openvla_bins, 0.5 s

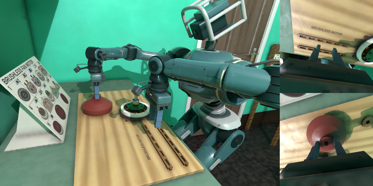R -222 10 830, -4 93 38, -31 -37 87, 44. L 55 102 595, -5 92 38, -31 -38 87, 40. Base. Camera 431, 5 -92 -38

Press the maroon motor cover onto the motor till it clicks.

174 67 98 128 128 128 80 128 128 128 128 128 128 92 128 128 128
